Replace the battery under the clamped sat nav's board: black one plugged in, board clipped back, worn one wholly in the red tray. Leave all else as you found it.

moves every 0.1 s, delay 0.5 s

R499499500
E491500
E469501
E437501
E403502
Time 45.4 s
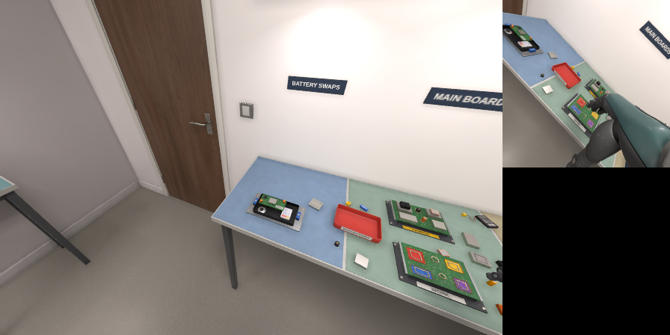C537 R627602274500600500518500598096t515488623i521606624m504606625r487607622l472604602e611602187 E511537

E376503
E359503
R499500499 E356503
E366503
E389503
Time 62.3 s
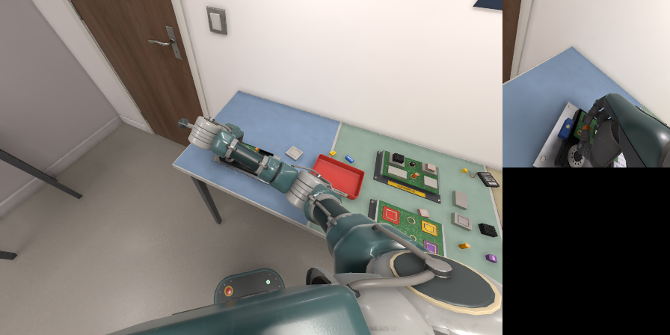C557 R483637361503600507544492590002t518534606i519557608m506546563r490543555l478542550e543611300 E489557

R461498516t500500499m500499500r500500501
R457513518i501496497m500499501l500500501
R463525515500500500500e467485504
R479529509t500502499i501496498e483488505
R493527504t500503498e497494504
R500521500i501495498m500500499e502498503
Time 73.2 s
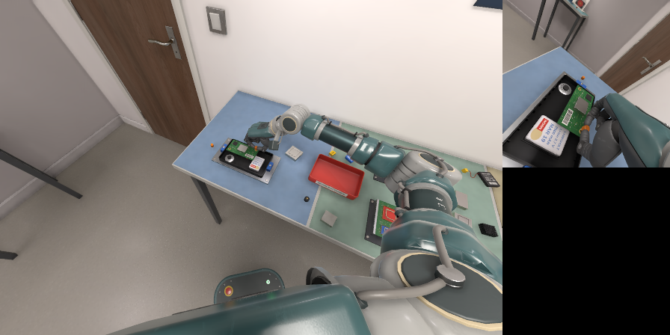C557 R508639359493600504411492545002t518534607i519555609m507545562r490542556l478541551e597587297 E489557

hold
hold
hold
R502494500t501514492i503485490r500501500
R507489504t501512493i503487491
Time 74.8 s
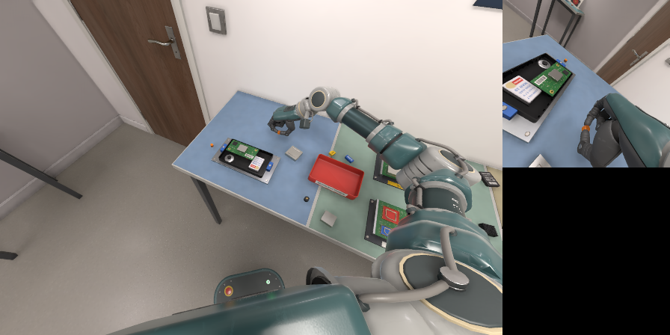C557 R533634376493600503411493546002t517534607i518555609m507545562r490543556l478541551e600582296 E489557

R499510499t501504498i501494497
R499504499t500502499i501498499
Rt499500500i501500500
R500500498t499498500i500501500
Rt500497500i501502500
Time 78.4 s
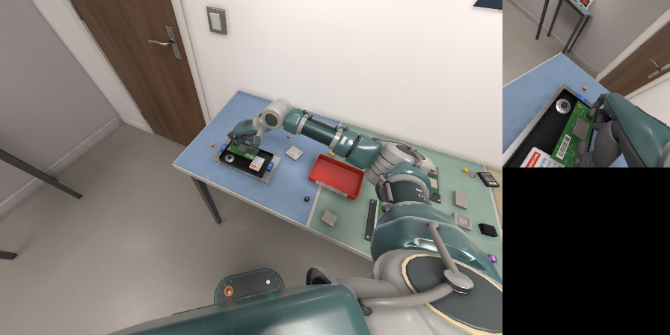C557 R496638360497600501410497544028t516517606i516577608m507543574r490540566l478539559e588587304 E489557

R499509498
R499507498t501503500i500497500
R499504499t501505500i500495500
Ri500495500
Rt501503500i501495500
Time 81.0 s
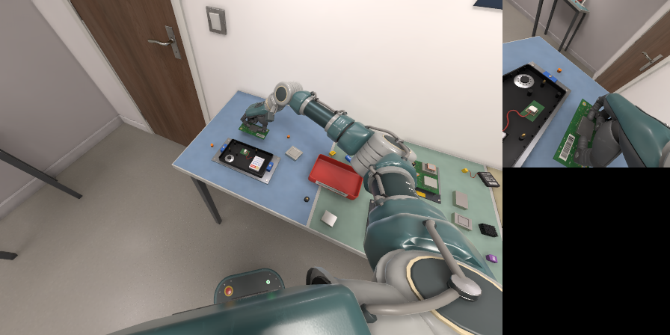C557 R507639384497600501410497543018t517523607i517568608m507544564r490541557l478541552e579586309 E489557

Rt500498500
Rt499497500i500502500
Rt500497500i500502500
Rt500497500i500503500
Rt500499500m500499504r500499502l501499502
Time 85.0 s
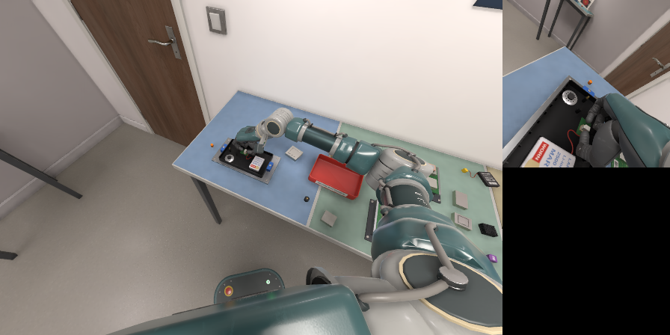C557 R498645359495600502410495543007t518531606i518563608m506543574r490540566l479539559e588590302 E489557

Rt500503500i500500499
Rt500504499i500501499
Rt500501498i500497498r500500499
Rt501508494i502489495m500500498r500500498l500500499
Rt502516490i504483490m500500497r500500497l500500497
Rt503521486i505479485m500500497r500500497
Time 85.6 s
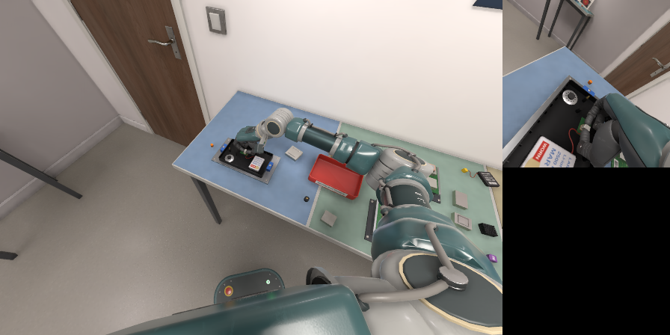C557 R498645359495600502410495543000t518534607i519556609m506543574r490540566l479539559e588590302 E489557

Rt503521486m500500497r500500497l501500498
Rm500500497r500500497l501501498
Rt503522486i505479485m500500497r500500497l500501498
Rm500500497r500500497l500500498
Rt503522485i505478484m500500497r500500497l500500498
Rm500500497l500501498
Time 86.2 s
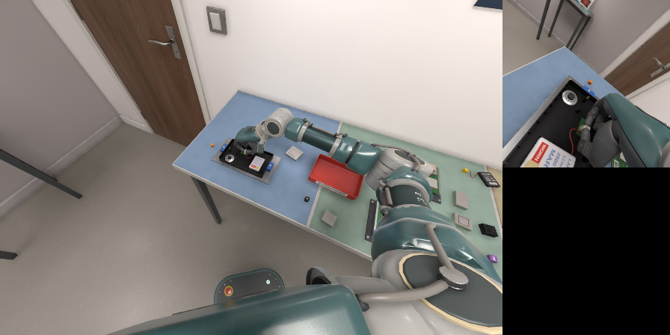C557 R498645359495600502410495543000t518536606i519555607m507543571r490540563l479539556e588590302 E489557

R500500498
R500499498t503523484m500501497r500501498l500501498
R500498498
R500496498
R500495498501500501500i505477483r499502499
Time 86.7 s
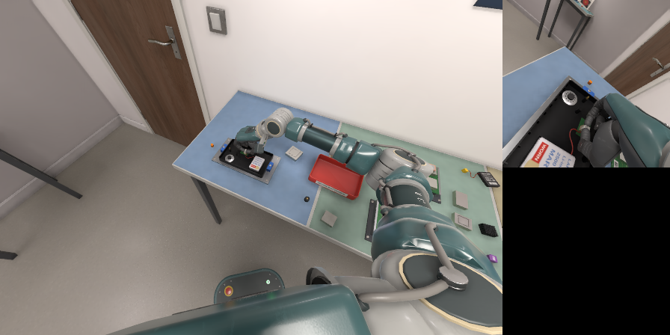C557 R498645359495600502410495543000t518536607i519555608m507544566r490540559l479540553e588590302 E489557

R500494498
R500493498
R500492498t504524483i506476481r500501500
R499491498
R499489498
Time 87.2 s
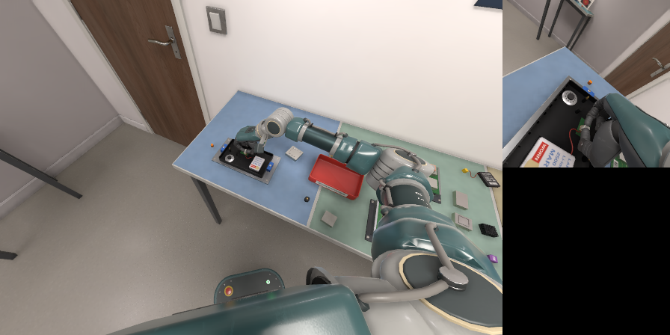C557 R498645359495600502410495543000t518537607i519555609m507545563r490541556l478542551e589590301 E489557

R499488499t504525481i507475478
R500492499
R499497500
hold
hold
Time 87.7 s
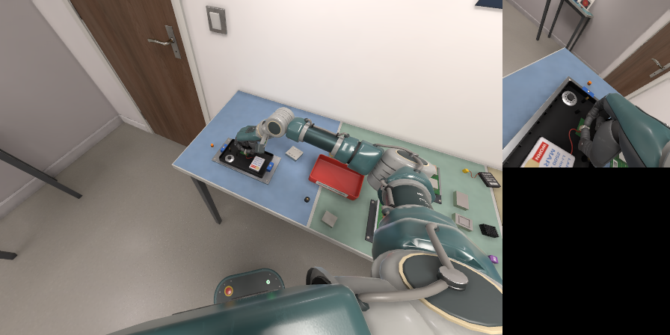C557 R498644358495600502410494543000t518537608i518555611m507545563r490543556l478542551e589589300 E489557

hold
hold
hold
hold
hold
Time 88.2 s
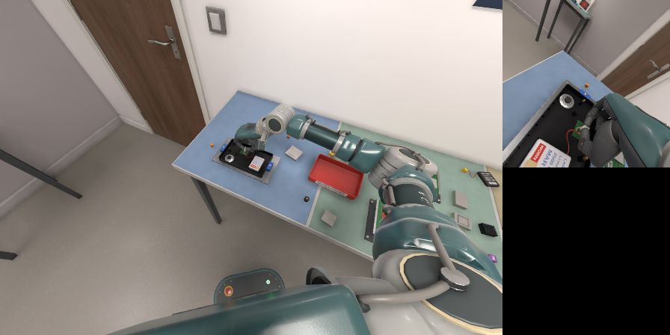C557 R498641359495600503410494543000t518537608i518555610m507545563r490543556l478542551e590588302 E489557

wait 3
R495499501500500499500t503523483i506476481
R491500502t502519487i505480485m500501499r500501499
R490503502t502515490i504483488
R493506500t501513492i503486491
R497507500t501511493i503488492
R499507499t500510494i502489493m500500501
Rt500507495i501493494m500499503r500499502l500499501
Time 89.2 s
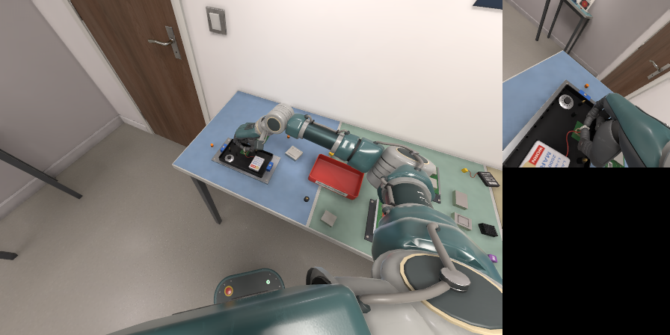C557 R497641360495600503410494543000t518537608i518555610m507545563r490543556l478542551e589588302 E489557

Rt500500499i500502497m500499506r500498506l501498505
R499499499t501495499i498507498m500498508r500496507l501498508
Rt501495500i499508499m500500505r500498507
Rt500495499i498507500m499500506r500499505
Rt500498499i499503500r500500502l500500502
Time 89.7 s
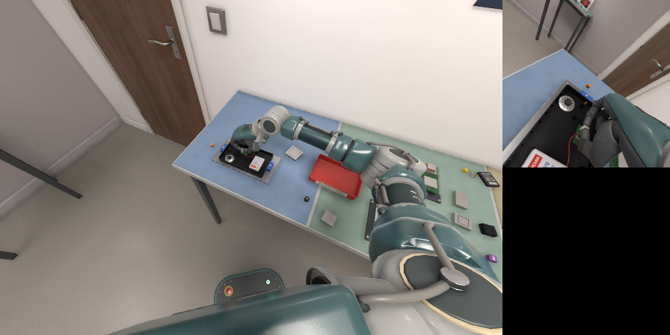C557 R495644360495600502410495543000t517536608i522554610m507545563r490544556l478542551e586590303 E489557

Rr500500501
Ri500499500m500500501
R499496499
R499491499
R499484499
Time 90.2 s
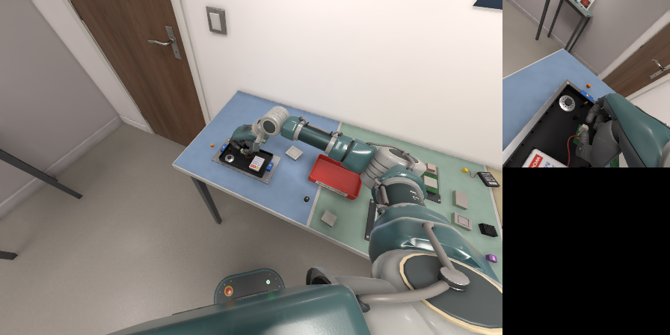C557 R495644360495600503410495543008t518531607i518564608m506544573r490540565l479539559e586590303 E489557

R500479498
R500480498
R500484499
R499491499
hold
hold
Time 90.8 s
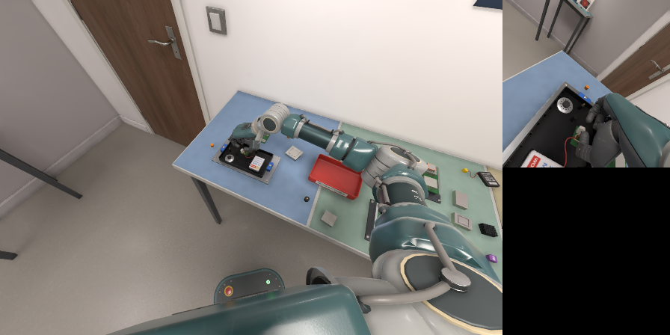C557 R495641360495600503410495543008t518531606i518564608m506544574r490540566l479539560e586589304 E489557

hold
Rt500500501i500501502
Rt500494509i498509511
Rt501481517i497525517
Rt500468516i498533513
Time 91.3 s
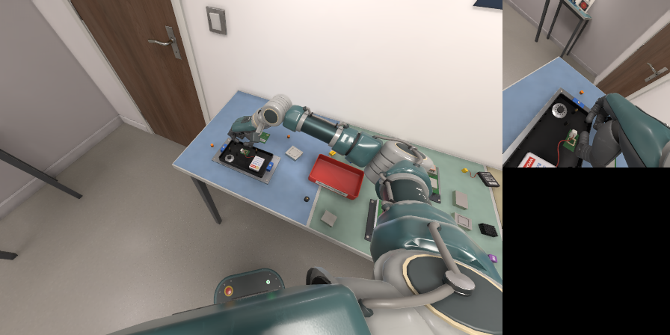C557 R495634360495600502410495543008t518531606i518564608m506544574r490540566l479539560e587587304 E489557

Rt500467507i500526504
Rt498478500i501516498
Rt497489498
hold
Rt499498500
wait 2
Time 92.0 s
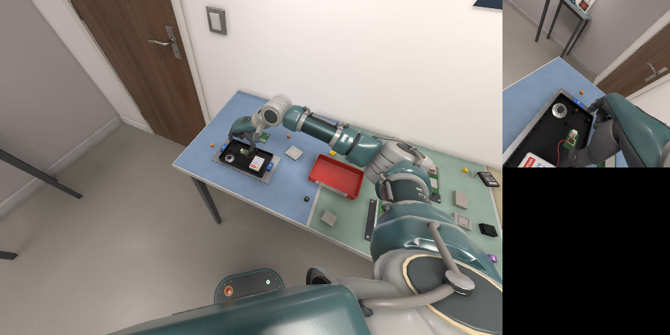C557 R495634360495600502410495543057t518499625i515599626m506544574r490540566l479539560e587587304 E489557

R500498498t500511502i500495502
R501497497t500516502i500489502
R503497495t500514500i500489501
R505498492499500499500t500509499i500488500
R508500489t500509500i500489500
R511501486i500488500
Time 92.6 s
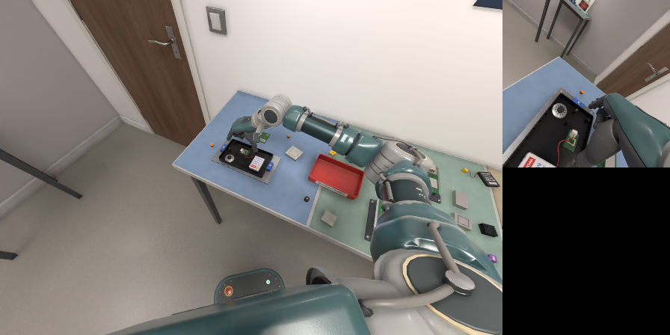C557 R495634360495600502410495543072t515488623i515606624m506544574r490540566l479539560e587587304 E489557

R513501483500500499500t500506500i500489500
R514501482500500498500i500496500e517493490
R515501482t500503500i500497500
R515502482499500499500t500503500
R513503483499500499500t499500500
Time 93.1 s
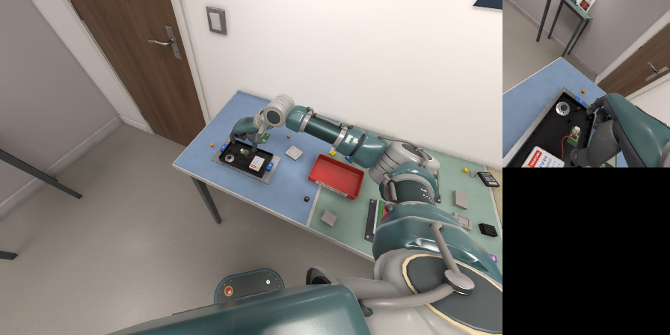C557 R498633358496600502410496543044t515507624i515588626m506544574r490540566l479539560e590586303 E489557

R510503485499500499500t500505499i500494499m500500498r500501499l500500498
R507505490t500501500i500499500m501500500r500500501l501500500
R504507493499500499500t500506500i500495500m500500499r500500499l500500499
R502507496t500499500i500503500m500500501r500500501l500500501
R500504498t500499500
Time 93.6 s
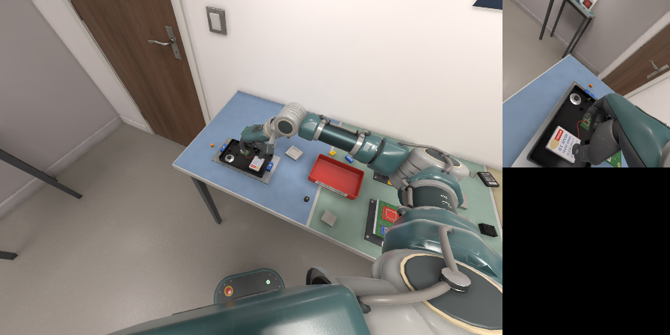C557 R506634349498600501410498543032t515514625i516578626m506544574r490540566l479539560e599583297 E489557

hold
hold
hold
R499501500
R499503500
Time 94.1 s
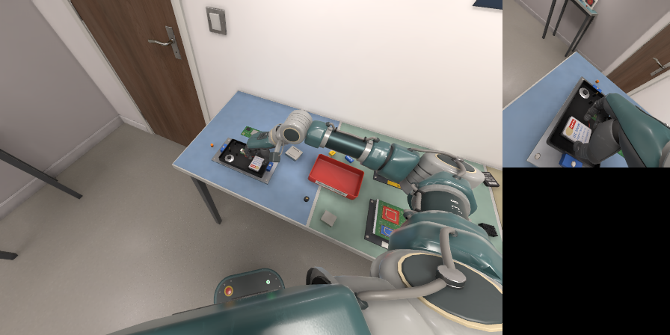C557 R509637344499600500410499543025t515519624i516574625m506544573r490540565l479539559e602583294 E489557

R499504499
R499504498
R499505499
R499505499
R499505499
R499505499
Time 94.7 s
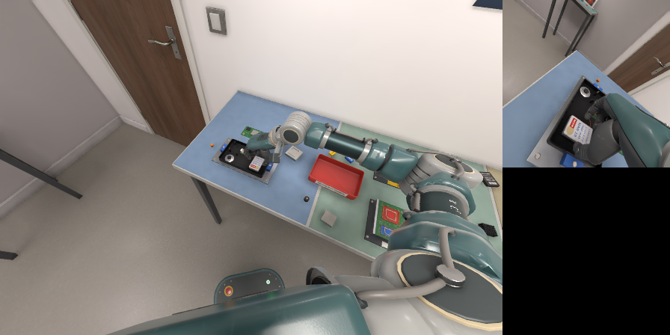C557 R509639345499600500410500543029t515517624i515578625m506544574r490540566l479539560e602584294 E489557

R500505499
R500504499
R499500499
hold
Ri499499500
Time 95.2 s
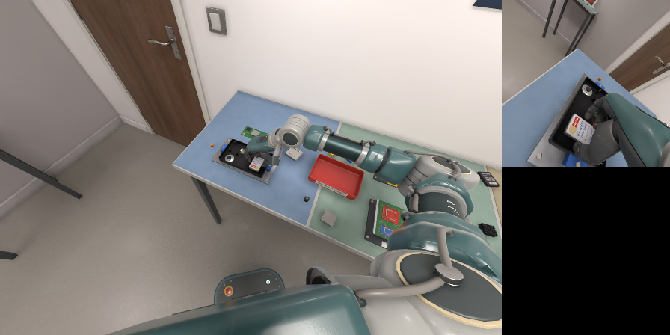C557 R509641345499600500410500543029t515517624i515578625m506544574r490540566l479539560e601585294 E489557

hold
hold
Rt499500500
R500500498
hold
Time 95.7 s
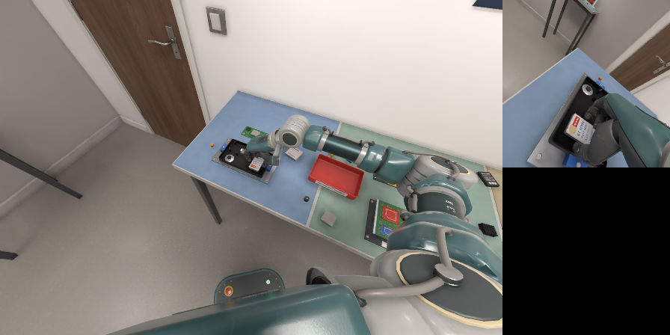C557 R509642345500600500410500543030t515516624i515577625m506544574r490540566l479539560e601585294 E489557

R500501498t500502500i501498500
Rt500505500i500495500
R499502499
Ri500496500
Rt500505500i500495500
Ri500501500
Rt500501500i500501500
Rt501504499i501496499r500500499l500500499
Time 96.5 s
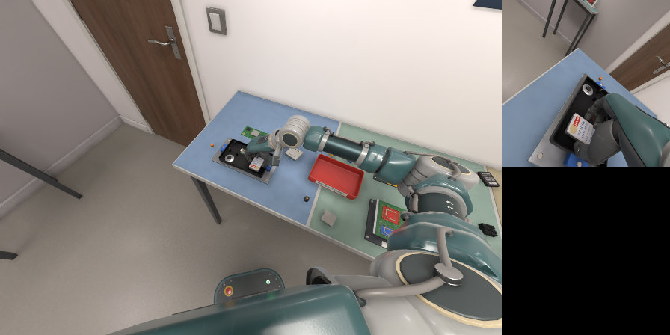C557 R509642345500600500410500543027t515518624i515575625m506544574r490540566l479539560e601585294 E489557

Rt501509499i501490499m500500497r500500497l500500497
R499502499501500500500l501500497
R499501498m500500497r500500497
R500498498t501510498i501492498m500500497r500500497l501501498
R500494498i501491498m500500497l501501498
R499486499500501500500m500500497r500500497l500500498
R499477499500502500500m500500497r500500497l500500498
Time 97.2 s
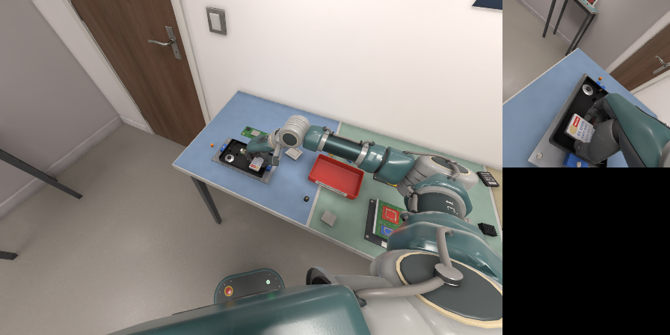C557 R509642345500600500410500543023t515520624i515572625m506544572r490540564l478539558e601585294 E489557

R499462499500504500500
R502451498500505500500m500500497r500501497l500501498
R514450496500506500500
R529458494500507500500
R545471493500507500500t500509499m500501498r499501499l500501499
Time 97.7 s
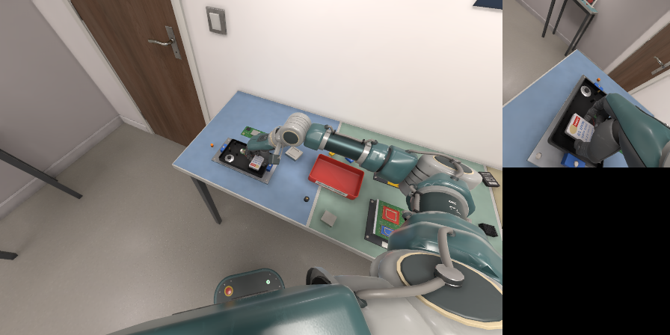C557 R509638344500600500410500544022t515521624i515572625m506544568r491540560l479540554e602584294 E489557

R555483492500506500500
R559490492500506500500
R559491492499506500500r500502499
R557490492499506500500
R552491493500505500500
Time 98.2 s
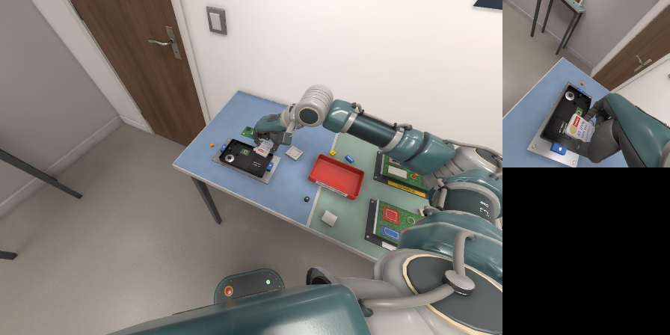C557 R518615343500600500415499553022t515521624i515572625m506544564r491541557l479541552e608575291 E489557

R538495494500504500500
R524499496500503500500
R510500498
R502500499
hold
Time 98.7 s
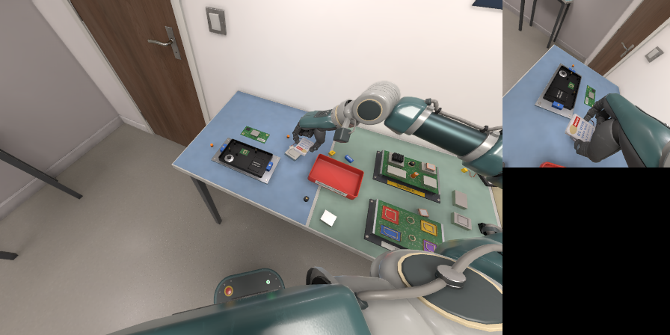C557 R549610340499600500422499562022t515521625i515572625m506545563r490543556l478542551e624559269 E489557

hold
hold
hold
hold
hold
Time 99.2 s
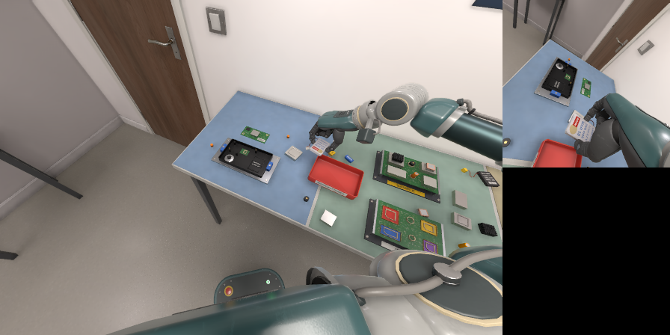C557 R558609340499600500424499565022t515521625i515572625m506545563r490543556l478542551e627552260 E489557

B496495500
B489485500
B480474500
B474466500
B472464500
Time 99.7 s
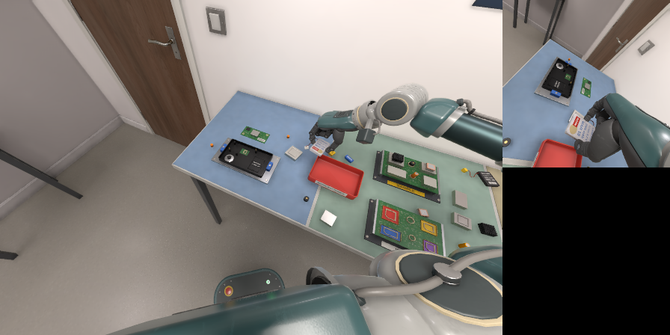C557 R558609339499600500424499565022t515521625i515572625m506545563r490543556l478542551e627552260 E489557

B475467500
B482475500
B491487500
hold
hold
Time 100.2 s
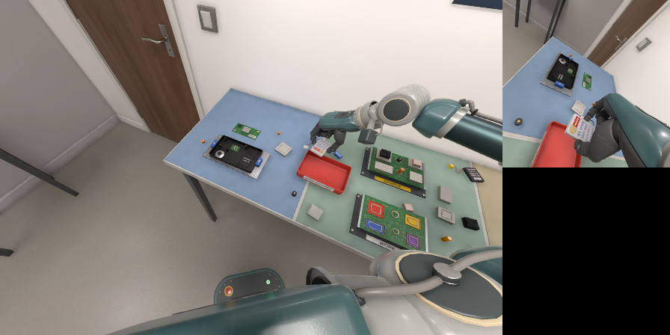C557 R559609339499600500424499565022t515521625i515572625m506545563r490543556l478542551e625551260 E489557

hold
hold
R503500498
hold
hold
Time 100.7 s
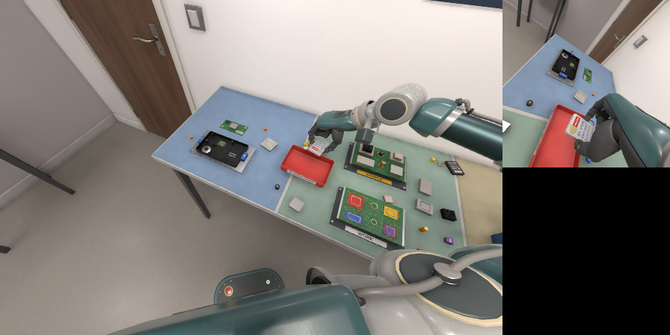C557 R557609340499600500424499565022t515521625i515572625m506545563r490543556l478542551e626552261 E489557

hold
hold
hold
R499500499
R499505499
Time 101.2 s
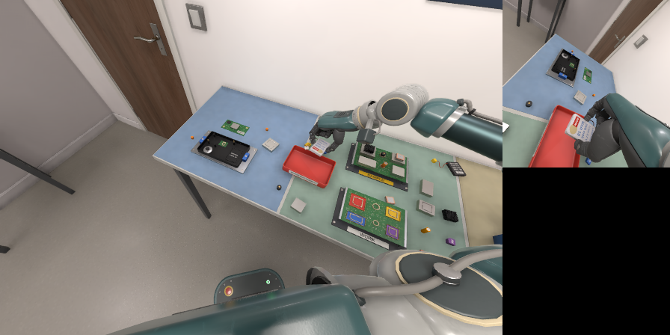C557 R558609339499600500424499565022t515521625i515572625m506545563r490543556l478542551e627552260 E489557

R499511499
R499520499
R499526500
R499524500
R498516500
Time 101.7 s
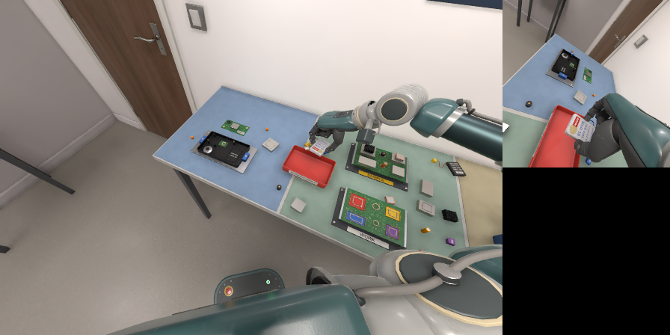C557 R558610340499600500424499565022t515521625i515572625m506545563r490543556l478542551e627552260 E489557

R499508499
R499502498
hold
hold
hold
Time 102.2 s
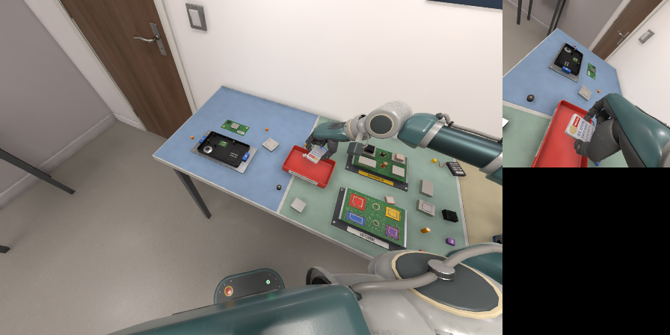C557 R558621340499600500424499565022t515521625i515572625m506545563r490543556l478542551e626554262 E489557

hold
R499498500
hold
hold
hold
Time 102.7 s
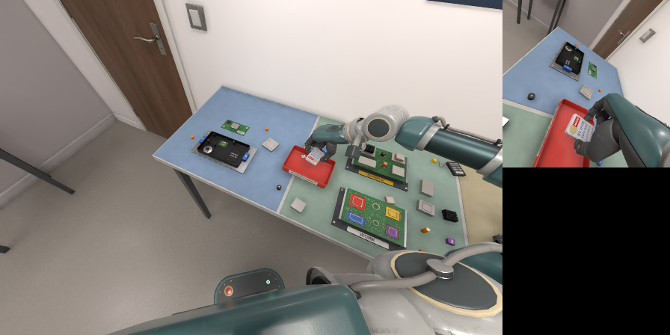C557 R558622340499600500424499565022t515521625i515572625m506545563r490543556l478542551e626554262 E489557

hold
hold
R500508499
R501517499
R502528499
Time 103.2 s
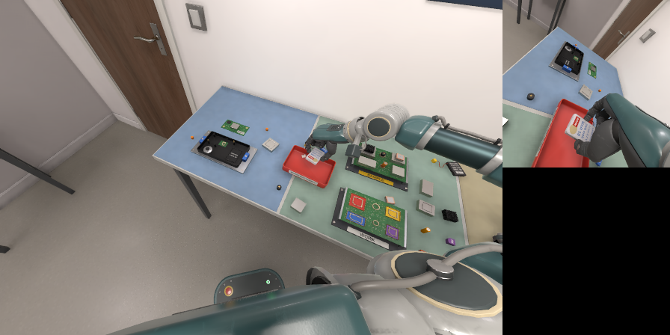C557 R558622340499600500424499565022t515521625i515572625m506545563r490543556l478542551e626555262 E489557

R502535499
R500535499
R499529499
R499520498t502510498
R499513498500500499500t501507499i500493499
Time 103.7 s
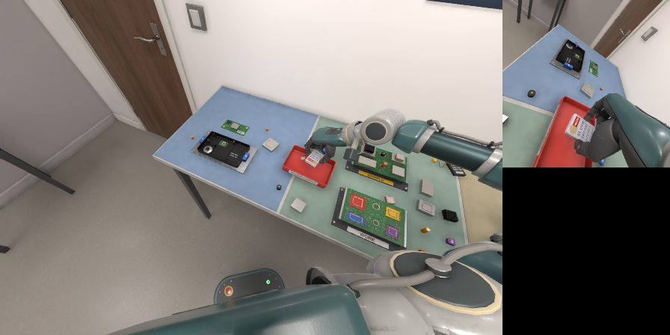C557 R559627340499600500424499565022t515521625i515572625m506545563r490543556l478542551e626555263 E489557

Rt500502500i500498500
R499502499t499499500i500501500
Rt500499500
R499500499t499498500i500502500
Rt499497500i500502500
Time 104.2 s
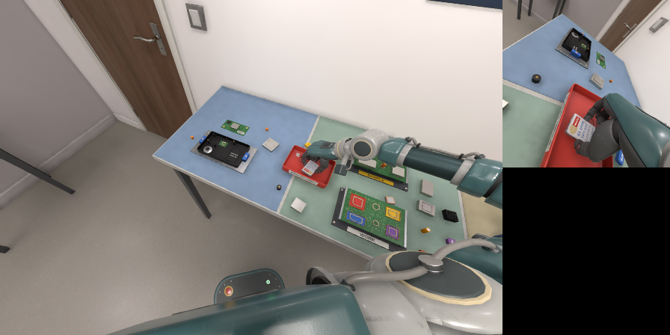C557 R560642340499600500424499565022t515521624i515572625m506545563r490543556l478542551e625561265 E489557

Rt500494500i501505500m500500502r500499501l500499501
Rt500494500i501506500m500499506r500499502l500498504
Rt500494500i500506500m500498507r500498506l500499503
Ri500504500m500499507r500499504l501498503
Rm500500505r500497504l501499504
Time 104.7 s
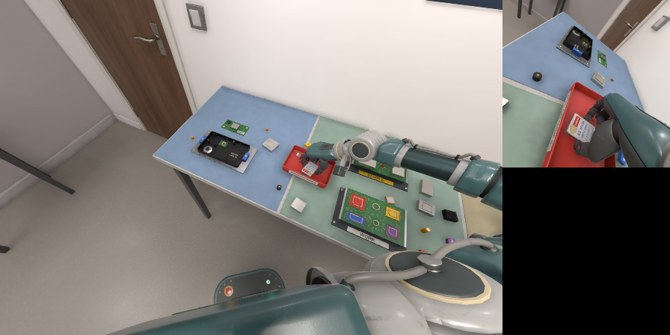C557 R560643340500600500424500565025t515519625i515574625m506545563r490543556l478542551e625562266 E489557

Ri500501500m500501504r500498504
Rt501502500i500499500r500500505l500500503
Rt501508500i500494500m499500500r500501502l500500501
Rt501511499i501491499m500500497r500501498l501501498
R499499499i500491499
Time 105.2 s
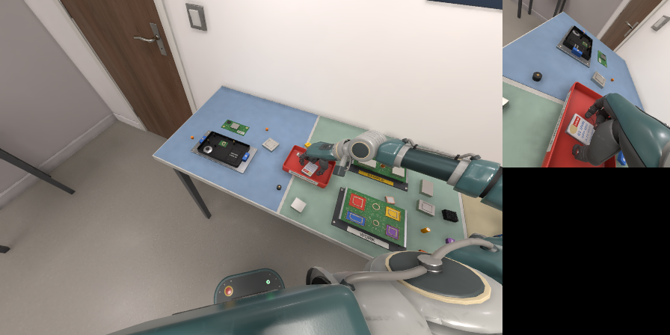C557 R560643340500600500424500565034t515513625i515581625m506543571r490541561l478539555e624562266 E489557

R499493499t500504499i500496499m500500497r500500497l501501497
R499485499t499493501i499506501m500500503r500500502l500500502
R499477499501502500500t499492501i499507501r500500502l500500502
R498483499
Rt500499500i500501500r500500502l500500502
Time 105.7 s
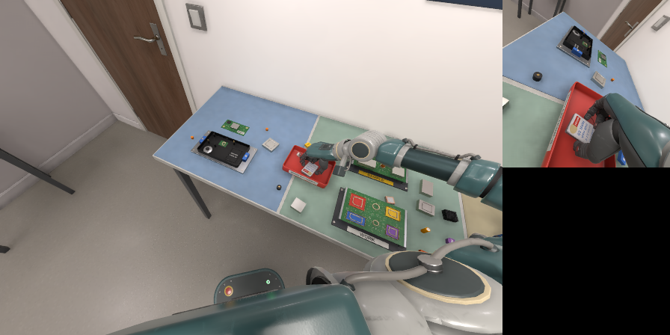C557 R560643340500600500424500565024t516520624i516574625m506544572r490540564l479539557e625562266 E489557

R499499499
Rl500499501
Ri500499500
hold
hold
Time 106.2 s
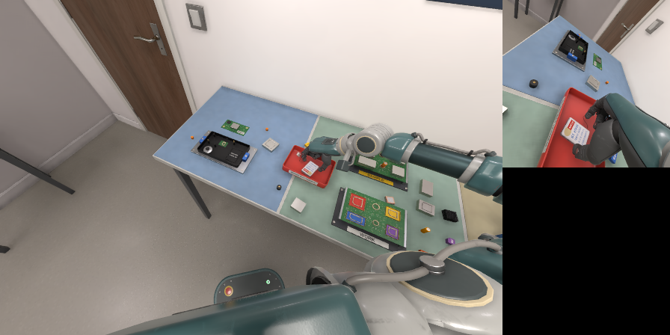C557 R560636340500600500425500566033t515514625i515580626m506544574r490540565l479540558e625559265 E489557

hold
hold
hold
R498493499
R499485499
